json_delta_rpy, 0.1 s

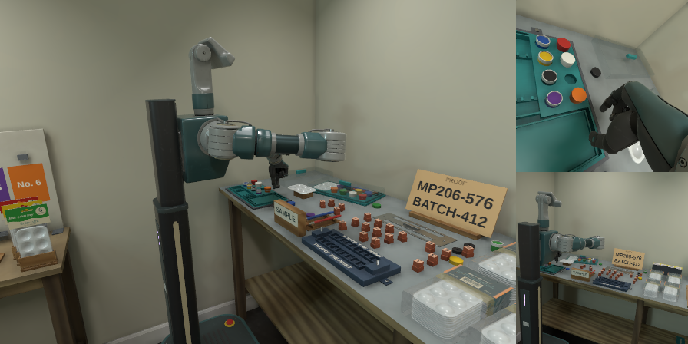R 397 125 68, 0 1 -100, 69 72 1, 24, tips 15 20 124, 15 74 126, 6 43 74, -10 41 65, -21 39 59. Base. Camera -270 -1091 488, 42 87 -25, 90 -44 -4

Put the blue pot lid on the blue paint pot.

{"arm": {"position": {"x": 3.0, "y": -19.8, "z": 0.0}, "rotation": {"roll": 0.1, "pitch": 0.0, "yaw": -1.2}}}
